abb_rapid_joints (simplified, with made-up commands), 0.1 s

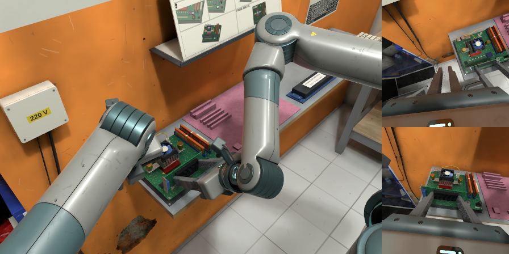R joints 96 -13 -113 116 -135 102 135, 514 143 910, 79 0 -61, 0 -100 -1, 74. L joints 91 66 -83 131 -104 82 56, 546 312 991, 40 -7 -91, -17 -98 0, 19. Torso joints 666. Base. Camera 122 486 1533, 56 -50 -66, -68 -73 -2
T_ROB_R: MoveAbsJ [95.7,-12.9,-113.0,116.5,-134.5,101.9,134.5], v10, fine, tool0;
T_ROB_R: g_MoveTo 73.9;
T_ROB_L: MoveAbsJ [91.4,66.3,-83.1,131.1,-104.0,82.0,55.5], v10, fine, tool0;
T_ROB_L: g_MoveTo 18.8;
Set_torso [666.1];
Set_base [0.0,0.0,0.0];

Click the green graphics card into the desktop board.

T_ROB_R: MoveAbsJ [94.1,-12.7,-114.5,114.8,-134.7,99.2,134.0], v150, fine, tool0;
T_ROB_R: g_MoveTo 62.1;
T_ROB_L: MoveAbsJ [90.9,66.2,-83.3,130.5,-104.4,81.5,55.1], v30, fine, tool0;
Set_torso [668.8];
Set_base [0.1,0.0,0.0];
